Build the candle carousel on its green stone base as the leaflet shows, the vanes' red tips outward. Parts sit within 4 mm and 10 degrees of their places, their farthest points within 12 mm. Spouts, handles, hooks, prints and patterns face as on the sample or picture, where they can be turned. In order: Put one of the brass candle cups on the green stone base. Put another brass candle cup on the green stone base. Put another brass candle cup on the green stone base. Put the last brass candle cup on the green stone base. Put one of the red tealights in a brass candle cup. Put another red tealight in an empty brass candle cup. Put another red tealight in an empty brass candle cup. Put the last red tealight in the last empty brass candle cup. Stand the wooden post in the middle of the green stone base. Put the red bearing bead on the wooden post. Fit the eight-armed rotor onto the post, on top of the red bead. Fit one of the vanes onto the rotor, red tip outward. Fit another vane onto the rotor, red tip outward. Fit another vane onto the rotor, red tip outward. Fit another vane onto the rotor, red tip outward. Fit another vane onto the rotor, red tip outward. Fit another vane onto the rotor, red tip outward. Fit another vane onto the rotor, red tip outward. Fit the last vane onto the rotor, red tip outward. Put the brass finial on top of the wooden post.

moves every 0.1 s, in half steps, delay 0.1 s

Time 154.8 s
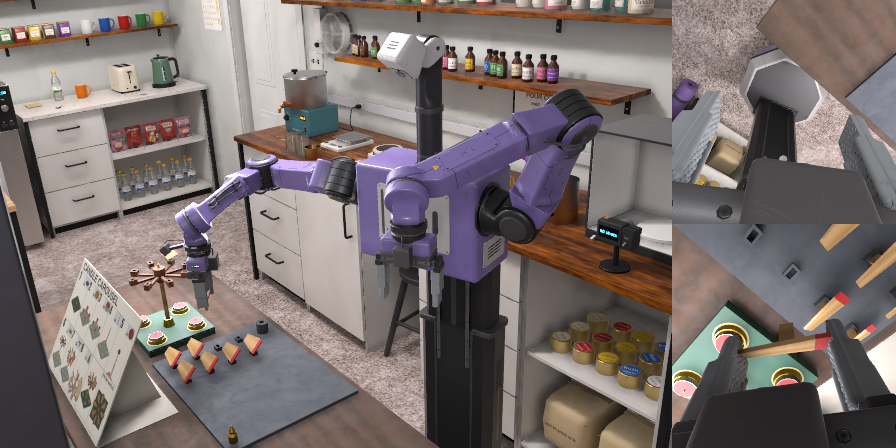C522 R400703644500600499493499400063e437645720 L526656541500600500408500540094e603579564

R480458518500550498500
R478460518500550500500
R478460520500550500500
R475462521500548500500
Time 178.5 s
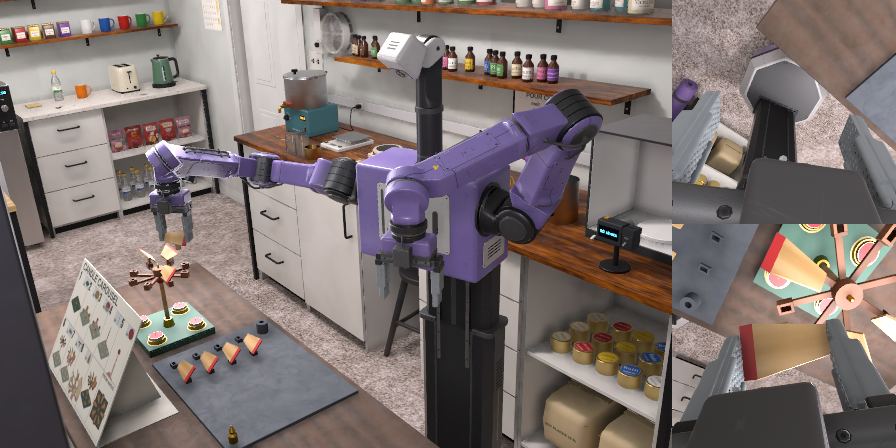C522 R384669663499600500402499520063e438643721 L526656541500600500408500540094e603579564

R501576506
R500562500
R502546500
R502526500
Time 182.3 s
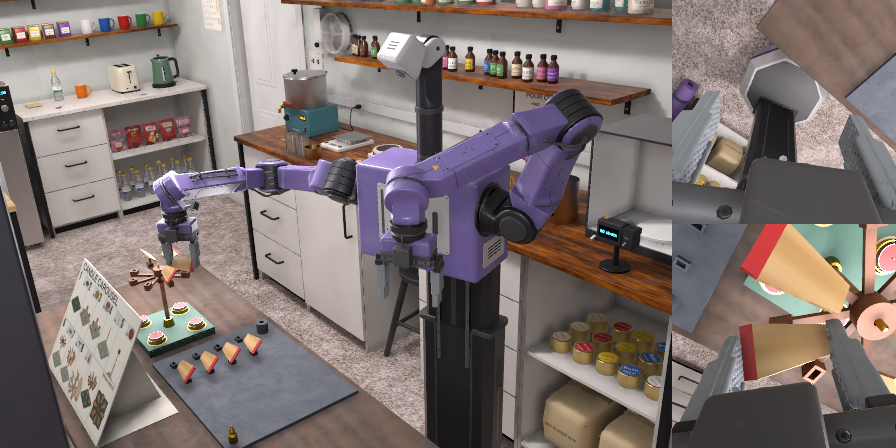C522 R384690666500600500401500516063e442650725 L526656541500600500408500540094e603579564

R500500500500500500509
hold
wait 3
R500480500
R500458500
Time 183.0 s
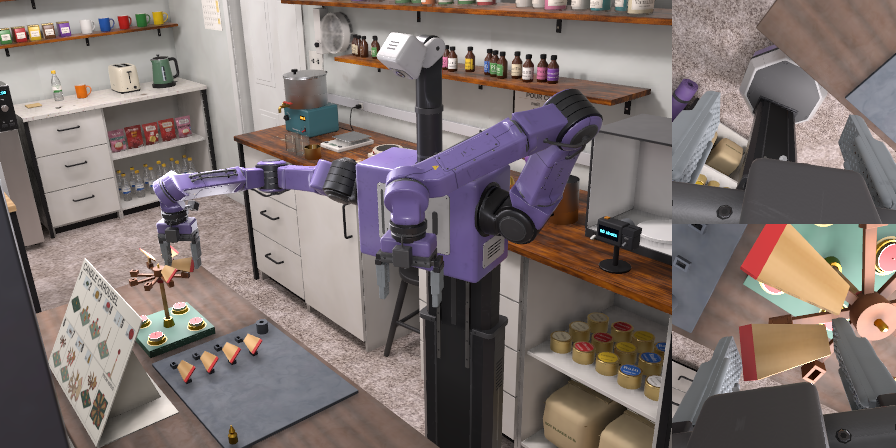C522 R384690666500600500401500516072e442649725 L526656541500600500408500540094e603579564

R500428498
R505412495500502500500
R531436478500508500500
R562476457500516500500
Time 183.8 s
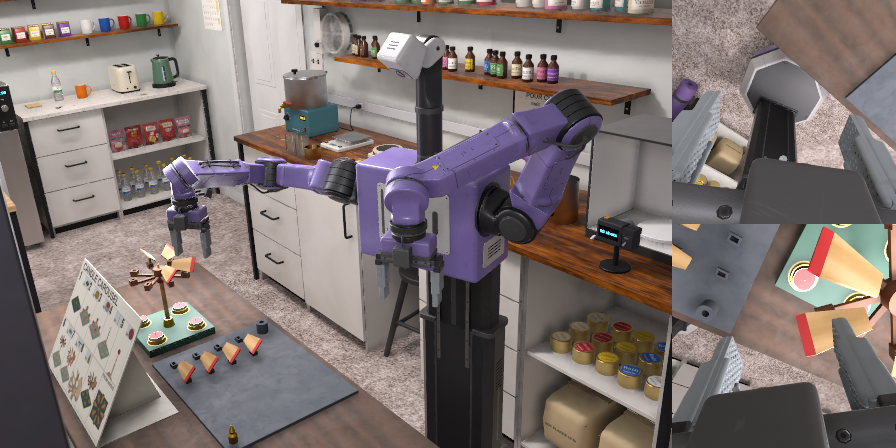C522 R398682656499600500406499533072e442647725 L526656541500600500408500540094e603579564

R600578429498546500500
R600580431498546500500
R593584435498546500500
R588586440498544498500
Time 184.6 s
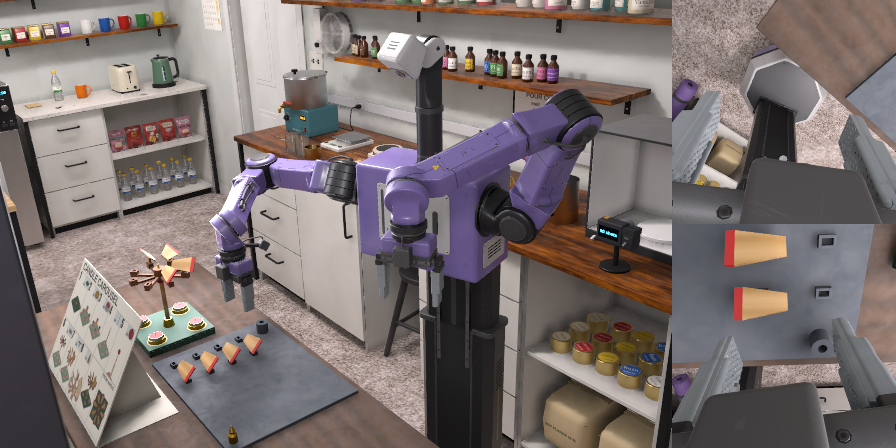C522 R426710635500600501433499575072e435643717 L526656541500600500408500540094e603579564

R521578486498518500500
R509560494
R502534498
R500516500
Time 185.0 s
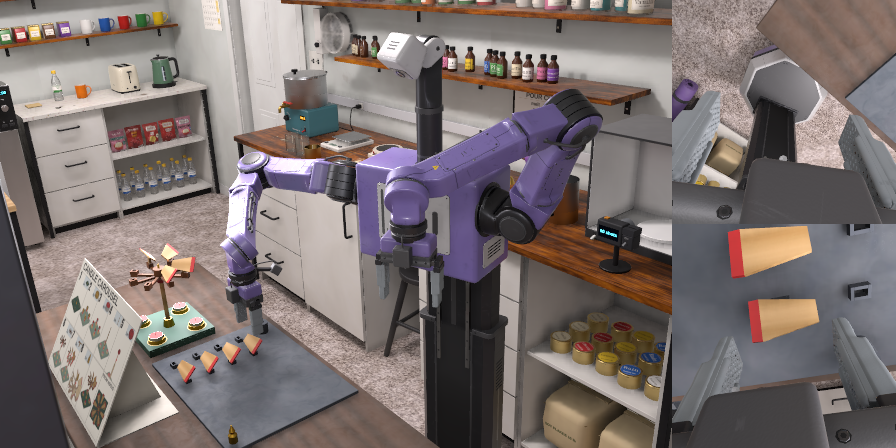C522 R430721633500600501441500581072e432642713 L526656541500600500408500540094e603579564

hold
hold
hold
R500512500
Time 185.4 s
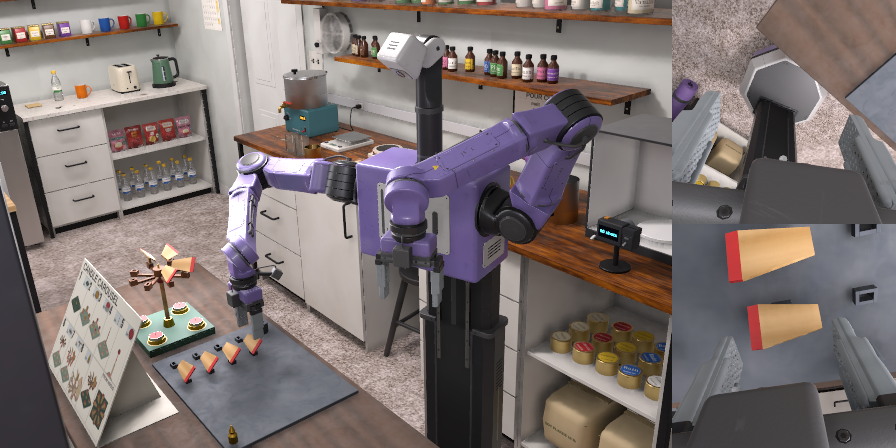C522 R430723633500600500441500581072e432642712 L526656541500600500408500540094e603579564

R500526500
R500538500
R500544500
R500540500
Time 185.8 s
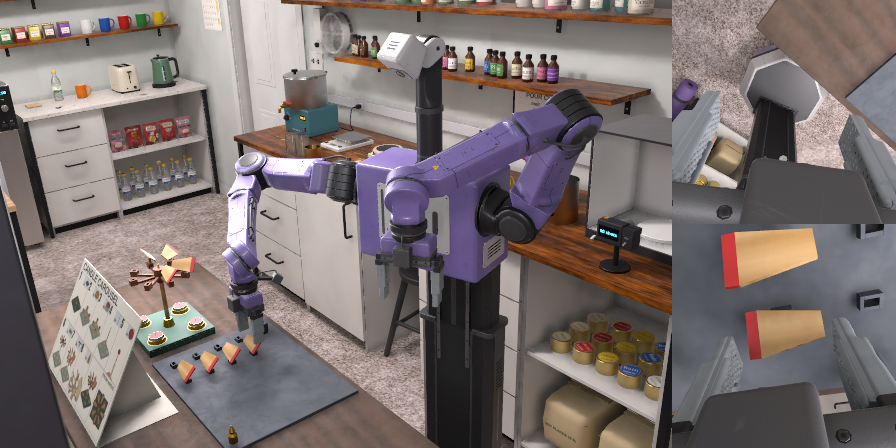C522 R430729633500600500441500581072e431641710 L526656541500600500408500540094e603579564

R500534500
R502520500
hold
hold
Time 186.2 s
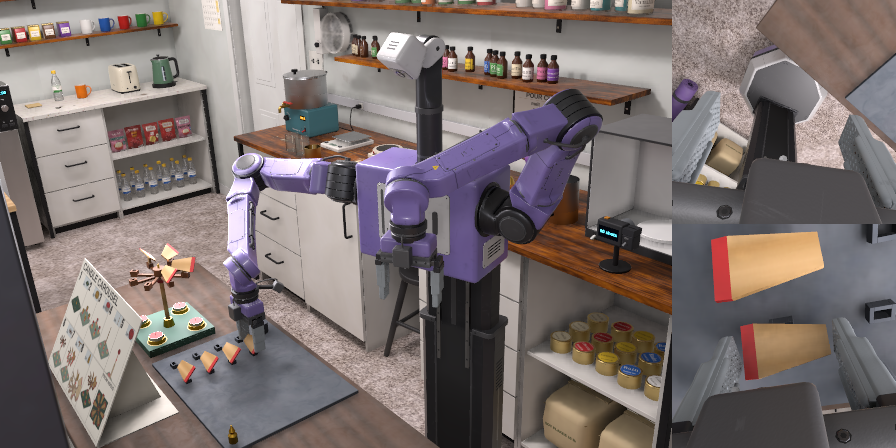C522 R430733633500600500441500581072e430641708 L526656541500600500408500540094e603579564

hold
R500500500500500500480
hold
hold
hold
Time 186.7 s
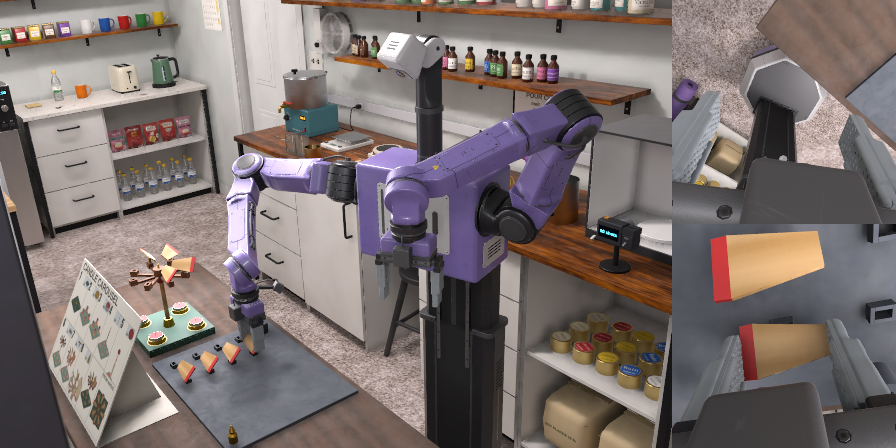C522 R430733633500600500441500581063e430641708 L526656541500600500408500540094e603579564

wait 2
R500486500
R500468500
R498442500500502500500
R496422501500504500500
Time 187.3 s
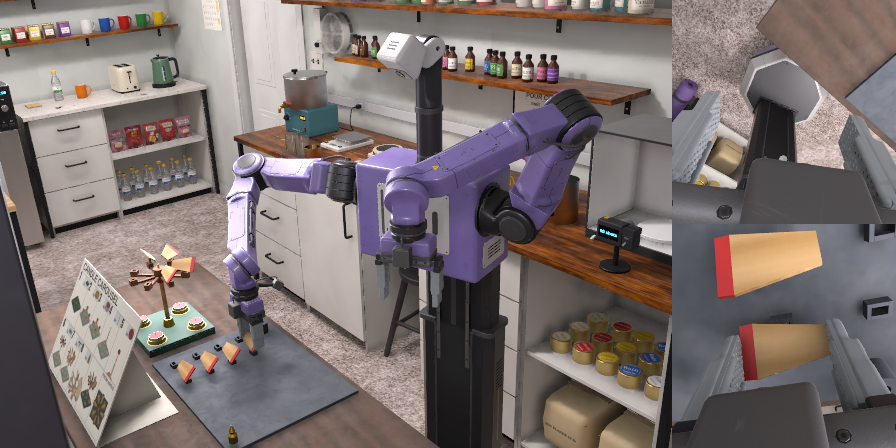C522 R430729633500600500442500581063e431641711 L526656541500600500408500540094e603579564

R489398504500512500500
R480384506502522500500
R465374509502530500500
R451374512502534500500
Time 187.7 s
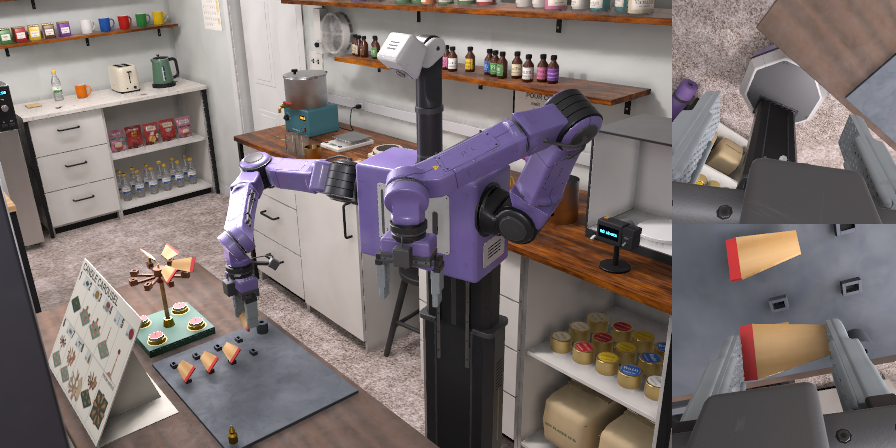C522 R427711634500600500450500587063e435642716 L526656541500600500408500540094e603579564

R435380517500534500500
R422388521500534500500
R409400524500536500500
R398412528500536500500
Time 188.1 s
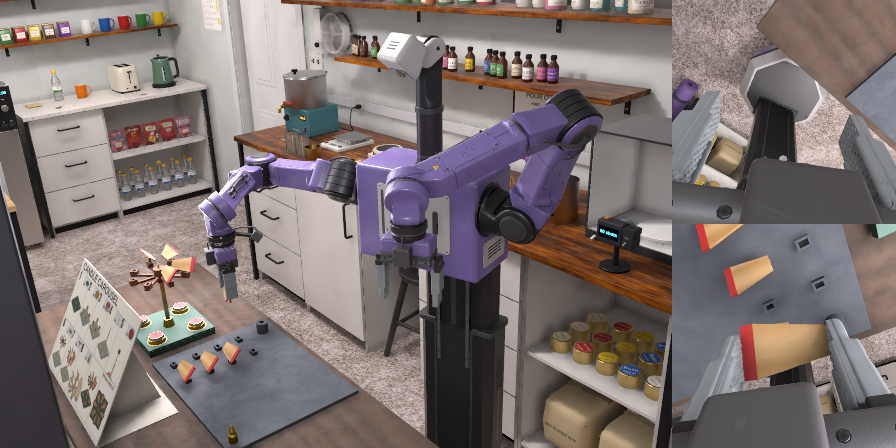C522 R415692637500600499468501595063e436642718 L526656541500600500408500540094e603579564

R388424530502536500500
R381434531502534500500
R379442533502534502500
R377444532500534502500
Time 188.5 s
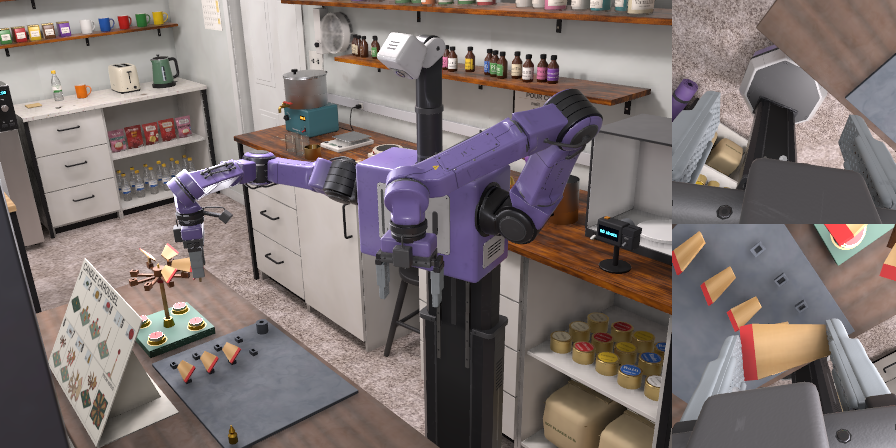C522 R396680642501600500488500599063e434639715 L526656541500600500408500540094e603579564

R377446534500534502500
R377448534500534502500
R377452534500532502500
R381464531500530502500
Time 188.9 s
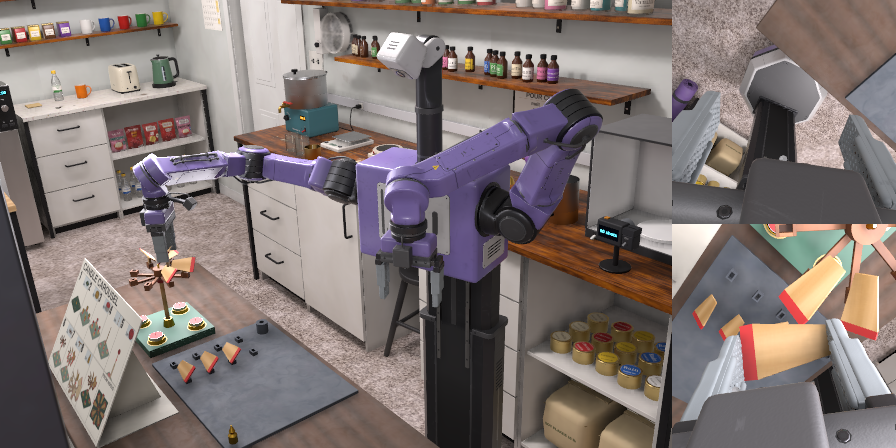C522 R375671648501600499507500600063e431633709 L526656541500600500408500540094e603579564

R412504523
R446548514501512504500
R476574507
R491576504
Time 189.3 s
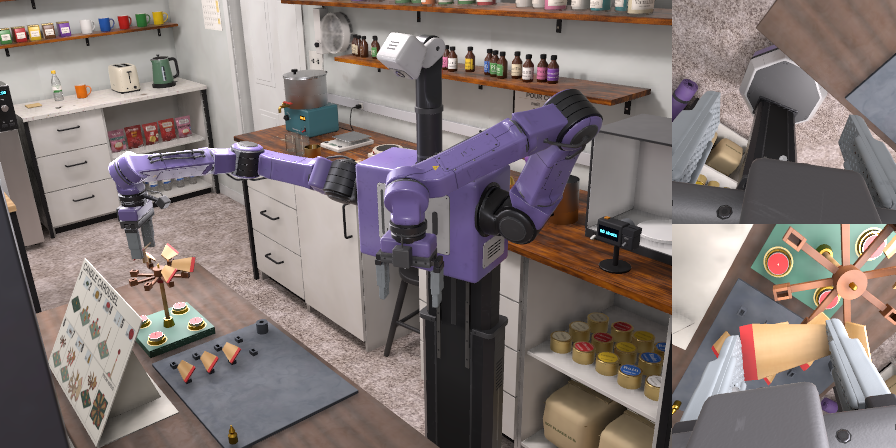C522 R364675651500600500517500599063e429631703 L526656541500600500408500540094e603579564

R498562502
R500548500
R502530500
hold
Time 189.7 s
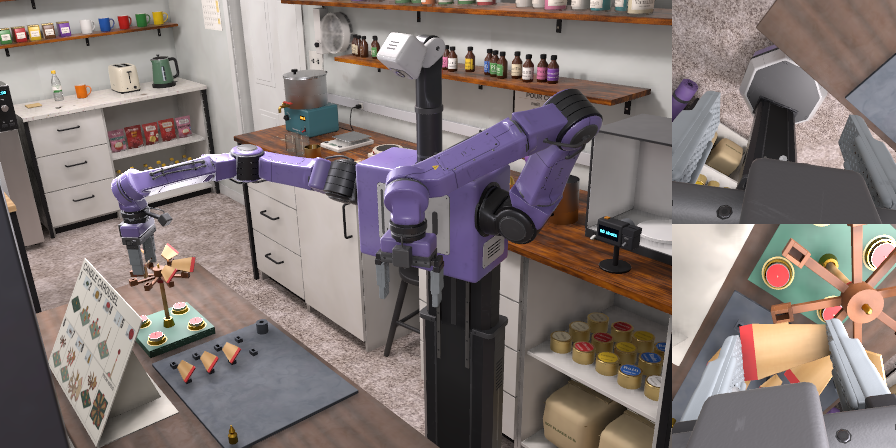C522 R363684651499600500517500599063e429633704 L526656541500600500408500540094e603579564

hold
R500500500
hold
hold
R500506500500500498500
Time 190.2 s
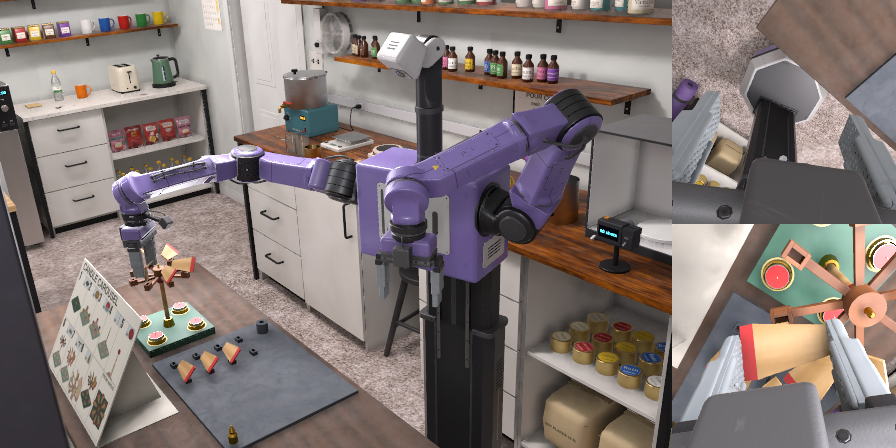C522 R363685651499600500517500599063e429633704 L526656541500600500408500540094e603579564

R500514500498500498500
R500520500e498510500
R500522500e500512502
R500522500
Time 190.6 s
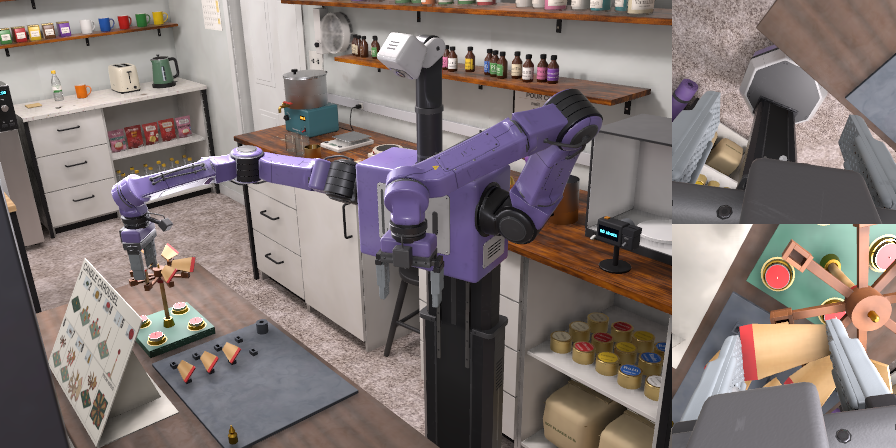C522 R363687651500600499517501599063e429634704 L526656541500600500408500540094e603579564

R500520500
R500514500
hold
hold
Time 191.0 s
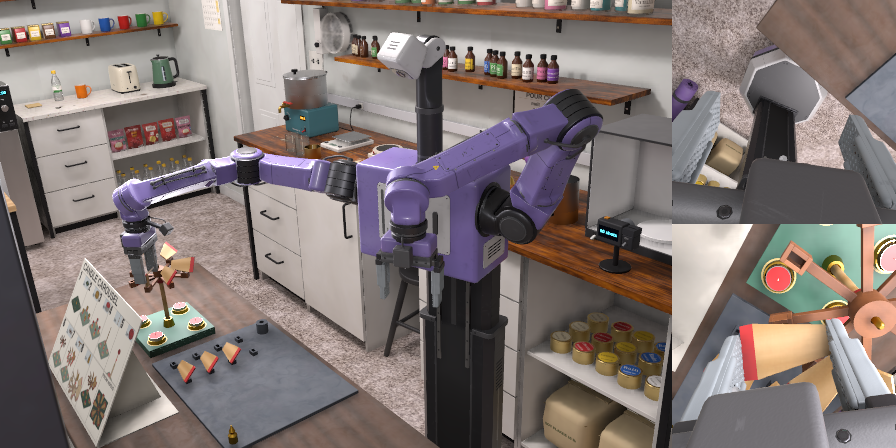C522 R363690651500600499517501599063e429635704 L526656541500600500408500540094e603579564

hold
R500512502
R500518502
R500522502
R499524504
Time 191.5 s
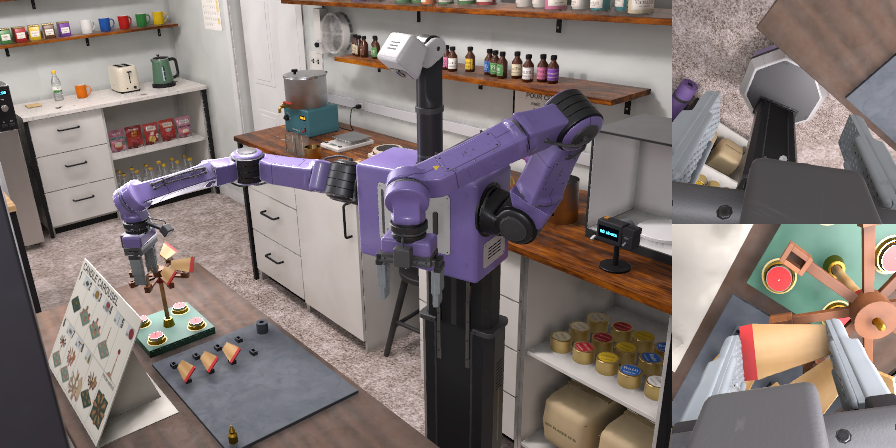C522 R363690651500600499517501599063e429635704 L526656541500600500408500540094e603579564

R499522504
R499516504
R499510506502500498500
R496502507
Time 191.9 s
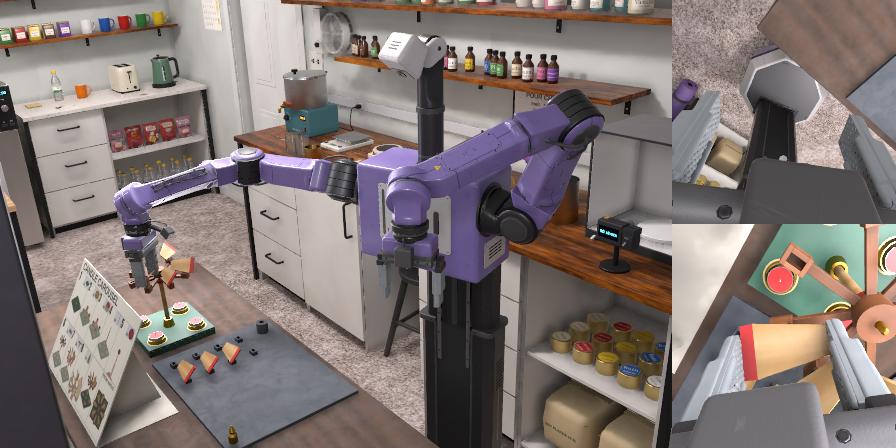C522 R364692650499600499516501599063e428635704 L526656540500600500408500540094e603579564

R496496507
R499490506
hold
R502492500
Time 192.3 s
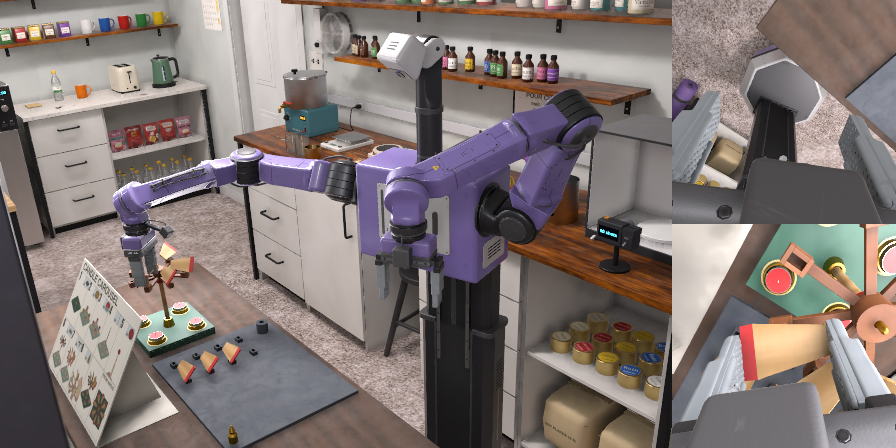C522 R363691651500600499517501599063e429635704 L525656541500600500408500540094e603579564

hold
R500498500
hold
hold
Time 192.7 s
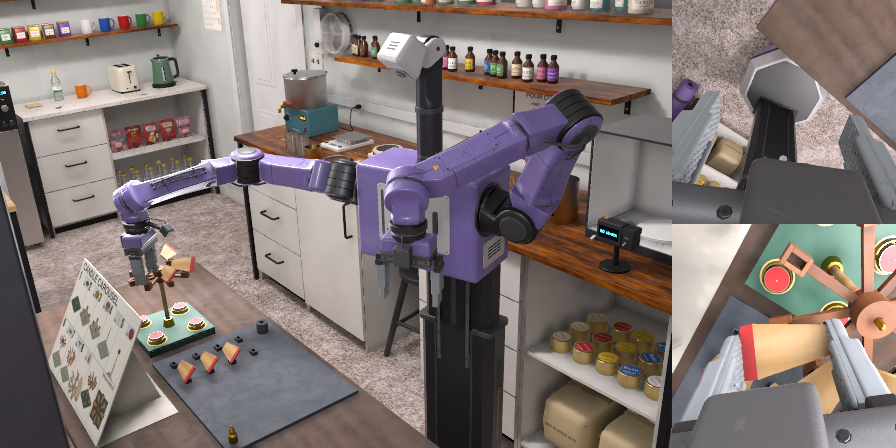C522 R363690651500600499517501599063e428635704 L526656541500600500408500540094e603579564

R500500500500498500510
R500500500500498500509
hold
hold
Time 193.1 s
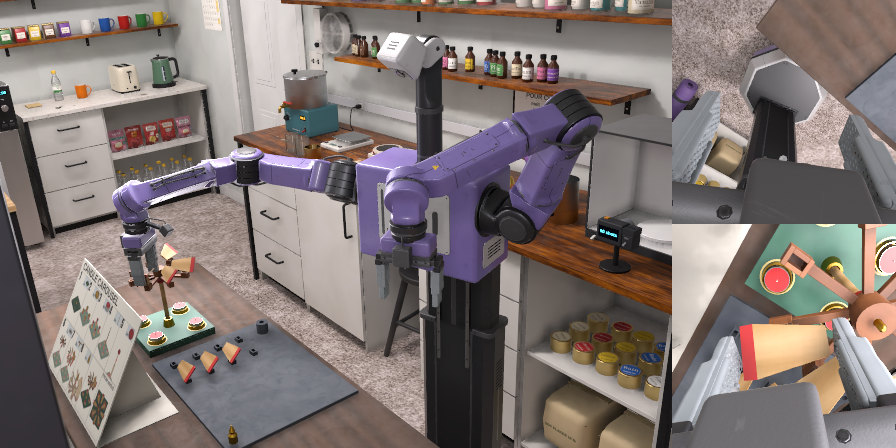C522 R363690651500600499516501599072e428635704 L526656541500600500408500540094e603579564

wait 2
R500482500
R502462498
R514438493
R531430486500494500500
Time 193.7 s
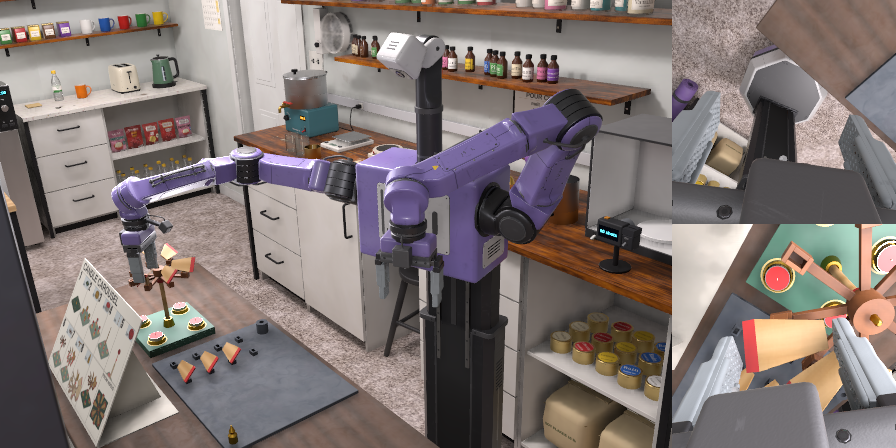C522 R363685651500600499516501599072e429634704 L525656541500600500408500540094e603579564

R561440470500482500500
R588462457502468500500
R609486447502458500500
R618504442502454500500
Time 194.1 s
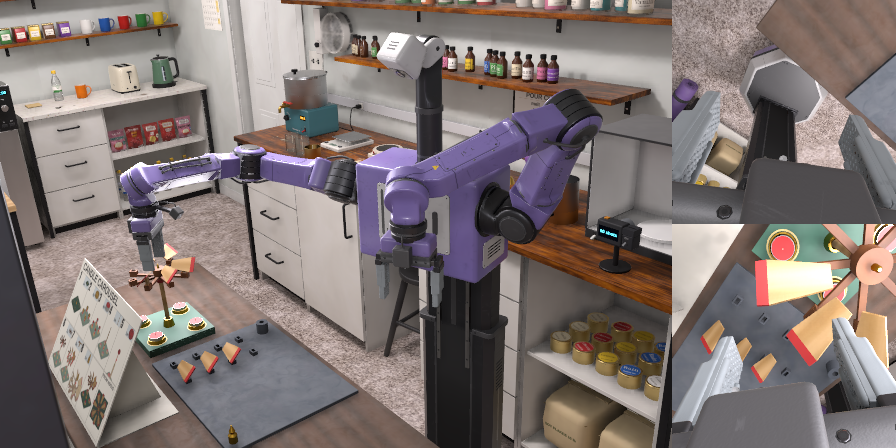C522 R376678645499600500501500600072e430634708 L526656541500600500408500540094e603579564

R620514441500452498500
R621520439500452498500
R620526441500452498500
R618534442500454498500
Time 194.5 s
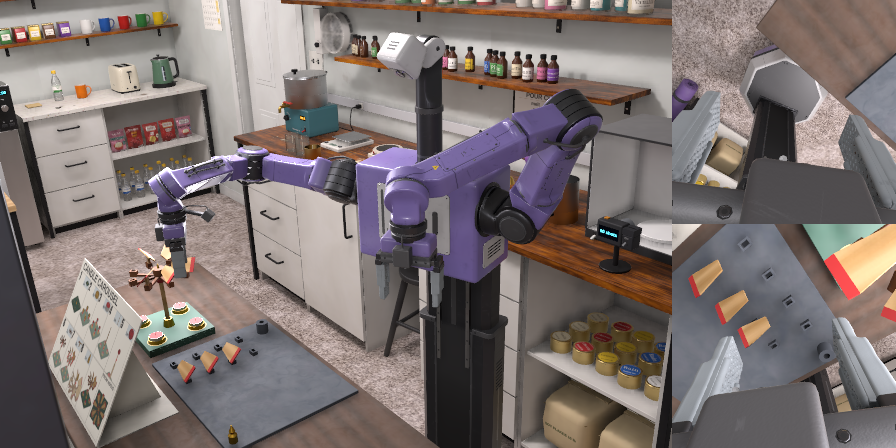C522 R395680635499600500474499597072e431635710 L526656541500600500408500540094e603579564

R611544447500454498500
R600556451498456498500
R582572459498458498500
R563586470498464498500e491510484
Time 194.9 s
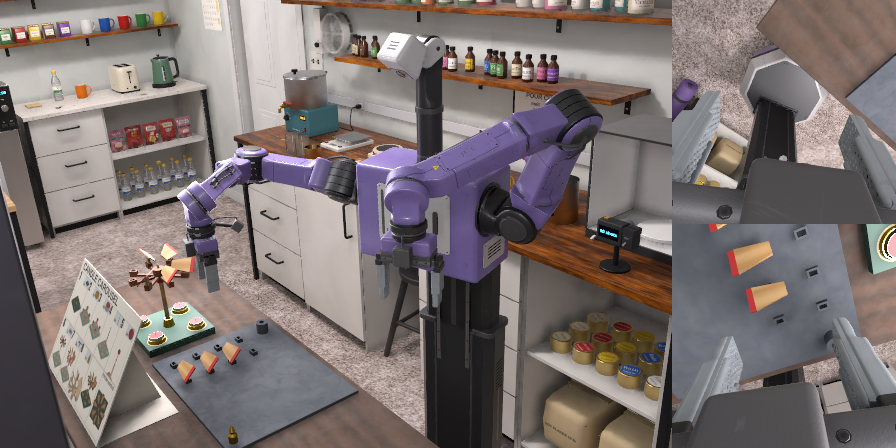C522 R412689626499600500451500587072e430635708 L526656541500600500408500540094e603579564

R539596481500476498500e492512488
R520600492e494514491
R507602497e492518488
R502602500e494516489
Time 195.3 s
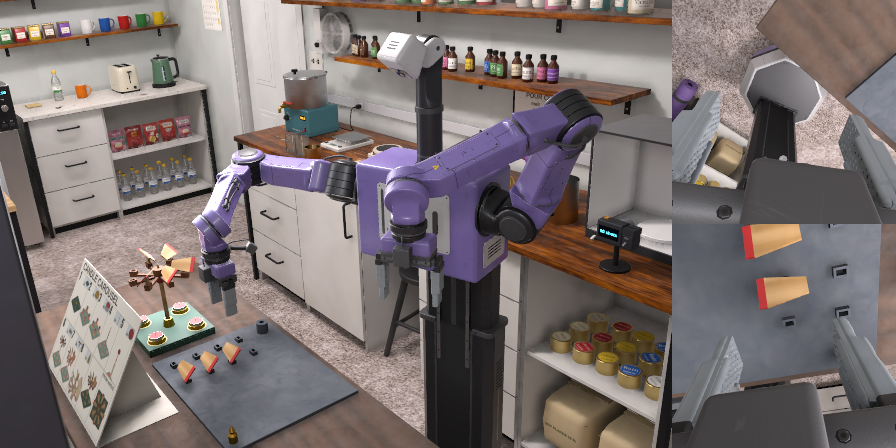C522 R417705624500600501442500581072e429637706 L526656541500600500408500540094e603579564

R500596500
R500584500
R502568500
R500550502
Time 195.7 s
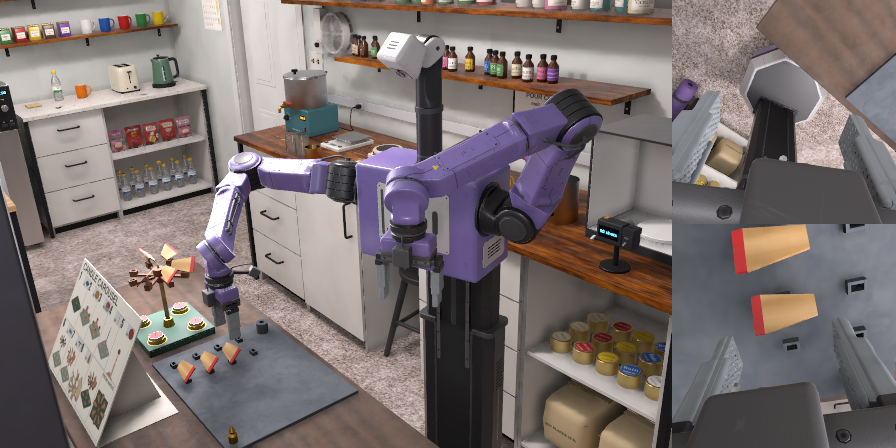C522 R417720624500600501442500581072e428639703 L526656541500600500408500540094e603579564

R500528502
hold
R500502500
hold
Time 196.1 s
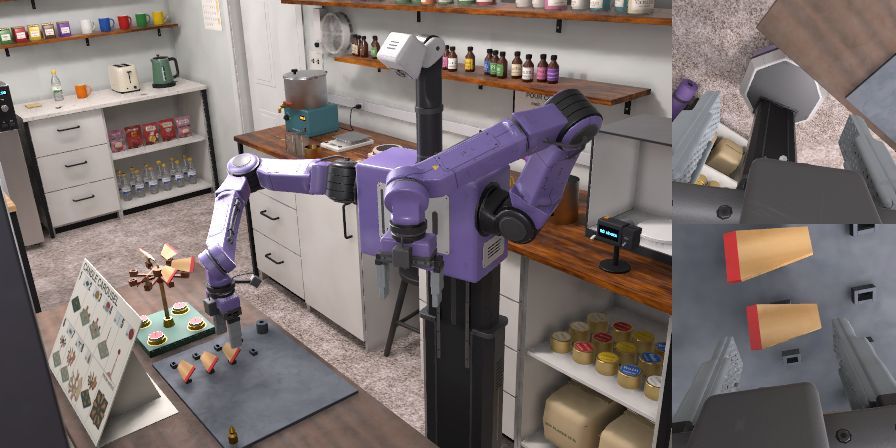C522 R417723624500600500442500581072e427639702 L526656541500600500408500540094e603579564

hold
R500512498500498500500
R500526498
R500538500
R500544502
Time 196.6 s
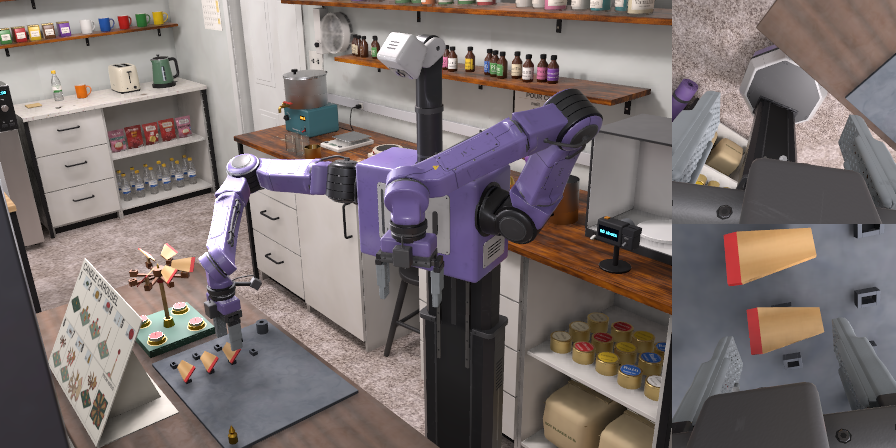C522 R417727624500600500441500581072e427640700 L526656541500600500408500540094e603579564

R500542502
R502534500
R500522500
hold
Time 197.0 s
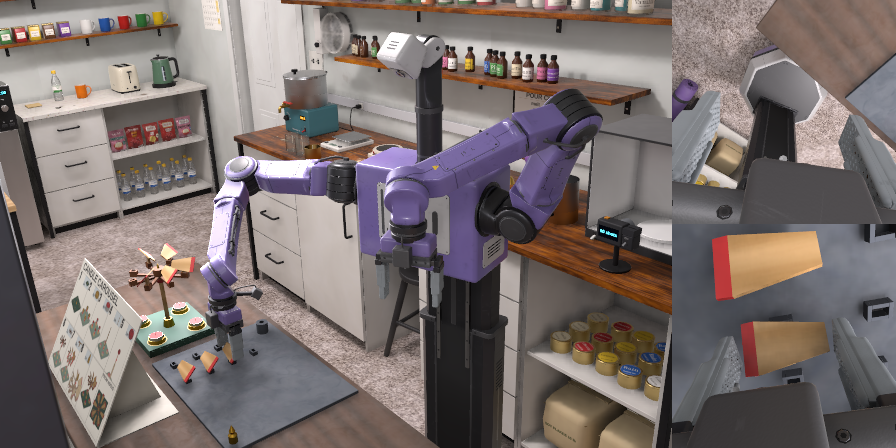C522 R417733624500600501441500581072e426640698 L526656541500600500408500540094e603579564

hold
R502500500
hold
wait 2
R500500500500500500480
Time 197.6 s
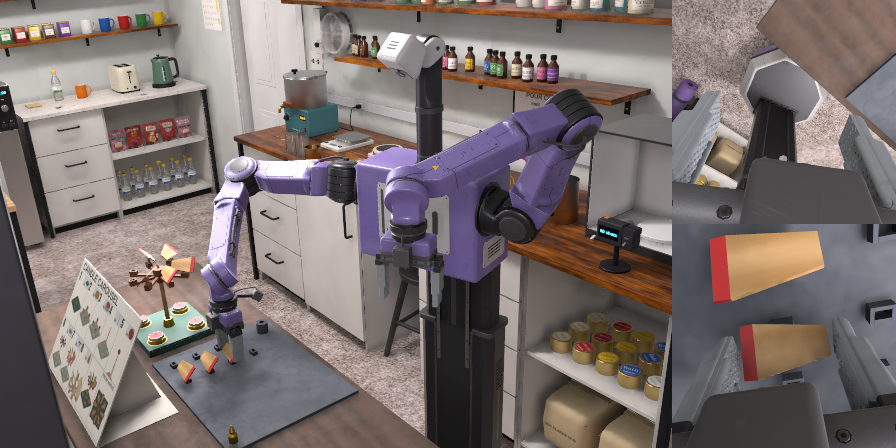C522 R417733624500600500441500581072e426640698 L526656541500600500408500540094e603579564

hold
hold
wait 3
R500482500
R498464500498498500500
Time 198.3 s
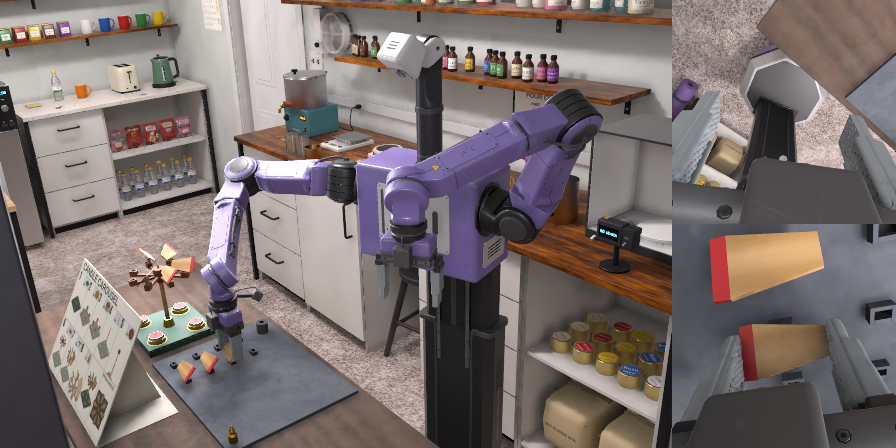C522 R417733624500600500441500581063e426640698 L526656541500600500408500540094e603579564

R488440498498494502500
R472424498496488501500
R446410495493476503500
R422404494489466504500
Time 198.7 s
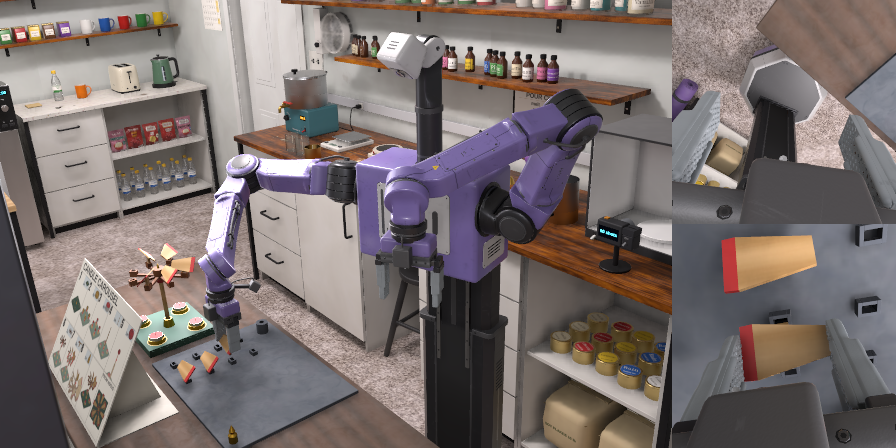C522 R414723624500600498438501578063e428639703 L526656541500600500408500540094e603579564

R405404495486458507500
R397404495486456507500
R396406499488454510500
R396404501489454512500
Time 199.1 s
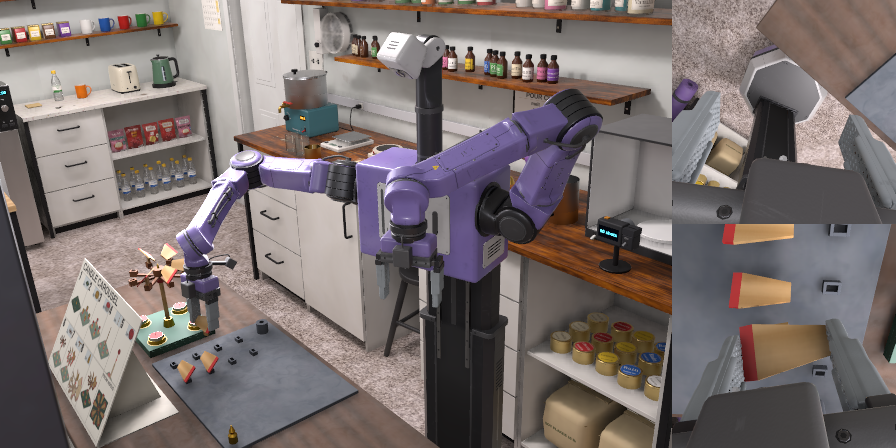C522 R399707623498600491421504561063e429637706 L526656541500600500408500540094e603579564

R400404512491454514500
R401402525492456517500
R409404545498458520500
R420404563503460523500
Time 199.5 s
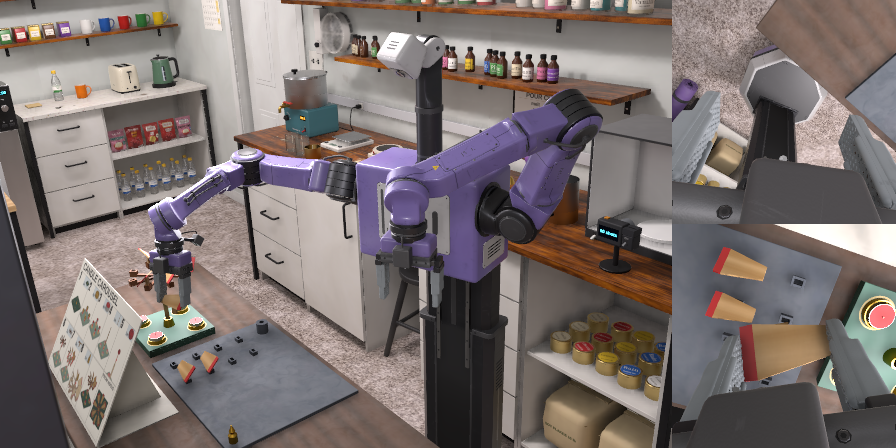C522 R382691625493598484408500539063e429635706 L526656541500600500408500540094e603579564

R437412581509460524500
R456420595512460521500
R480436598513456517500
R503448595512454511500
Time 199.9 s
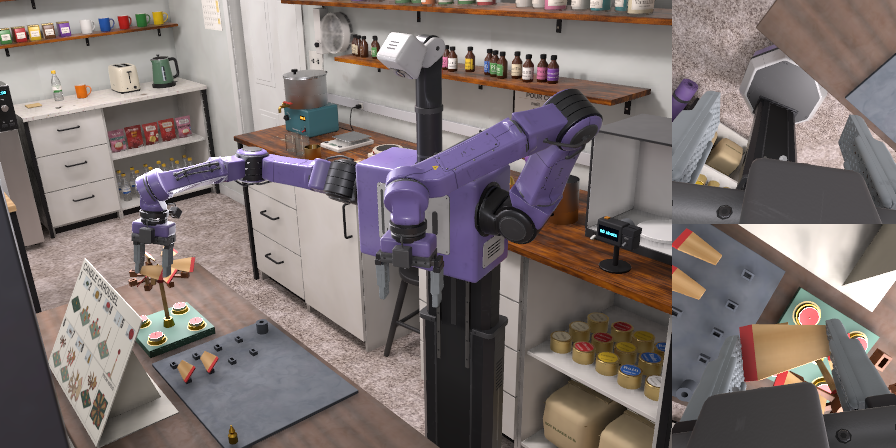C522 R372676639484598485402487516063e433637713 L526656541500600500408500540094e603579564

R523464588509454504500
R537476581508452500500
R546486577507452497500e537534550
R548494575507452495500
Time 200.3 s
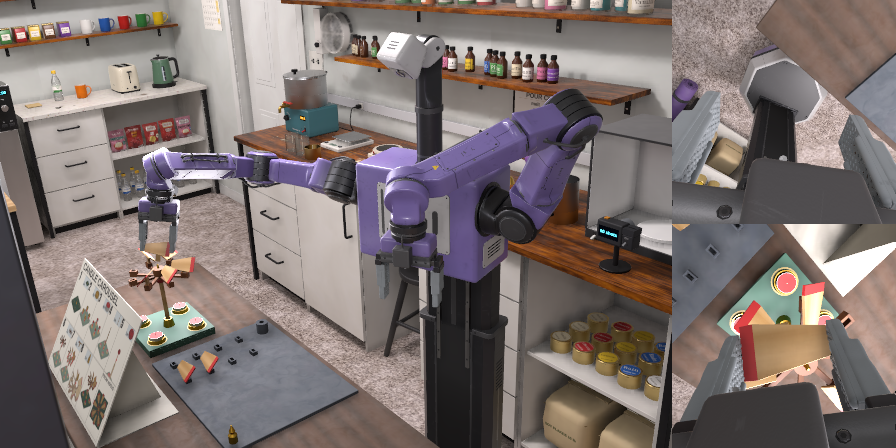C522 R374671652484598486402483492063e437642719 L526656541500600500408500540094e603579564

R546504577509452494500
R537512579512454492500
R521528580516454491500
R504544580520458490500
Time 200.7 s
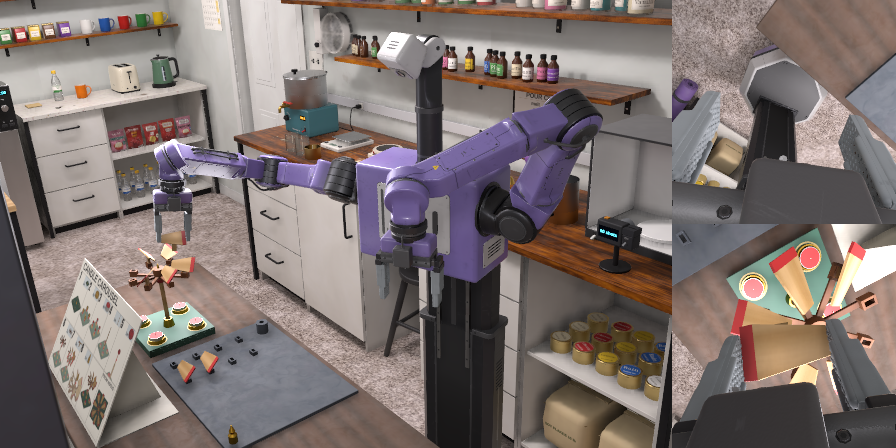C522 R382671666491599487409487461063e444648727 L526656541500600500408500540094e603579564

R491556574523464488500
R485558562522472490500
R488556540
R494550521509492498500
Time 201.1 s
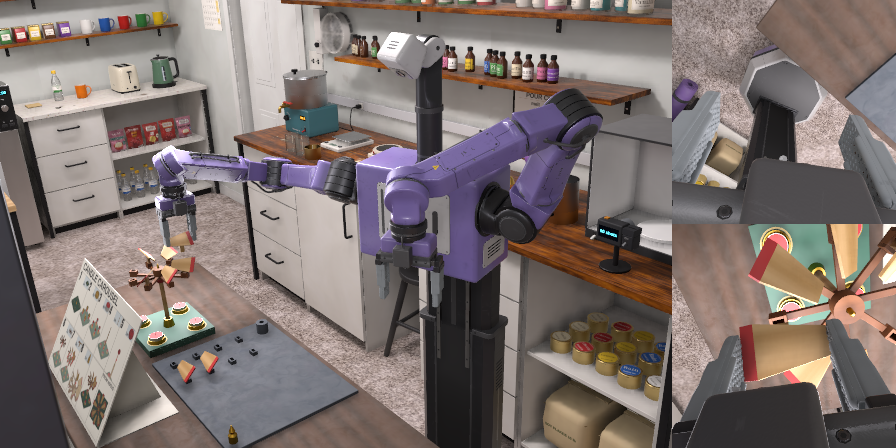C522 R381679678499600498418498442063e445649728 L525656541500600500408500540094e603579564

R498534508
hold
R500504498
hold
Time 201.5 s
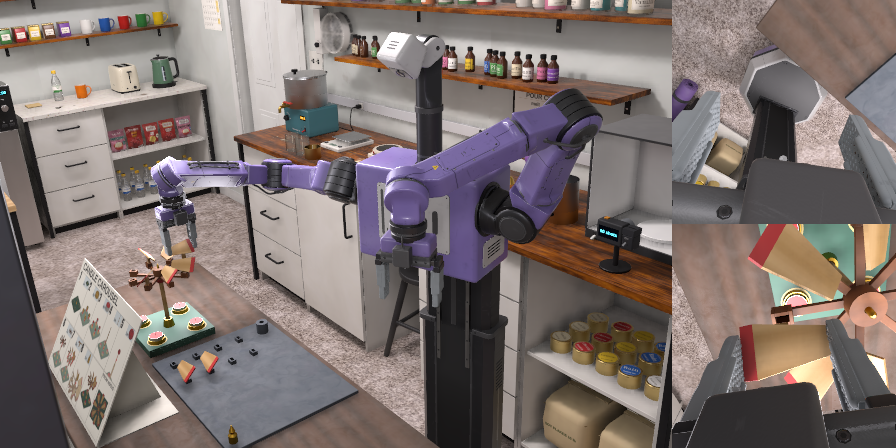C522 R380685680500600501420500441063e446650729 L526656541500600500408500540094e603579564

hold
R500508500
R500516500
R500522500
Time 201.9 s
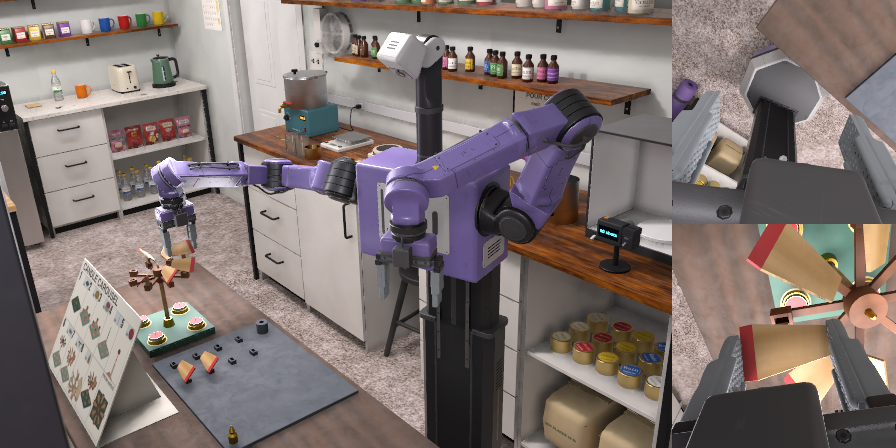C522 R380686680500600501420500441063e446650729 L526656541500600500408500540094e603579564

R500522500
R500522500
R500522500
R500516500
